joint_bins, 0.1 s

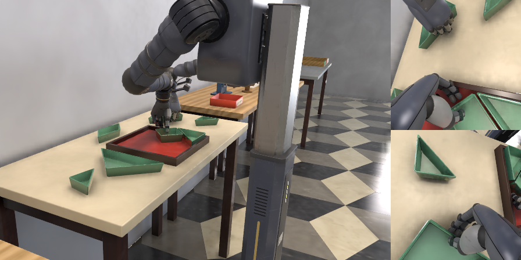R joints 50 48 -69 67 76 -76 -132, 531 -396 22, 41 -25 -88, -74 46 -48, 2, tips 15 36 124, 24 53 125, 6 53 125, -10 40 66, -21 39 59. L joints 51 -11 -86 64 44 -73 36, 413 -170 34, -32 27 -91, -68 60 42, 20, tips 15 -29 124, 24 -63 125, 7 -64 125, -10 -41 62, -21 -39 58. Torso joints 800. Base. Camera -399 1044 491, 46 -84 -29, -87 -49 4

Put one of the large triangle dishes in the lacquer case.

128 128 128 128 128 128 128 0 128 130 127 128 127 128 128 127 128 128 128 128 128 128 128 128 128 128 128 128 128 128 52 128 128 128 128 128 128 128 128 128 128 128 128 128 128 128 128 128 128 128
